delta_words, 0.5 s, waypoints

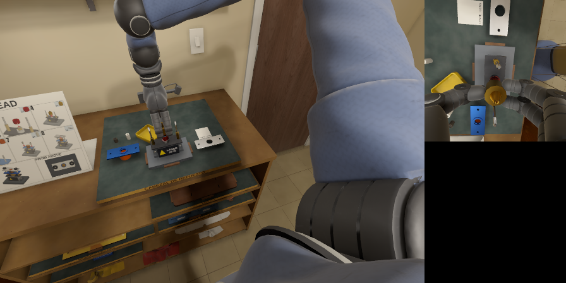R -177 441 507, 2 100 -5, 33 -5 -94, 25, tips 0 -26 158, 15 20 160, -15 21 160. Base. Camera 587, 0 70 71, 100 0 0

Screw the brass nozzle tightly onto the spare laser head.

R down 14 near 1 tipaway 0 close 15t500509496i500492496m500492497 B500500500
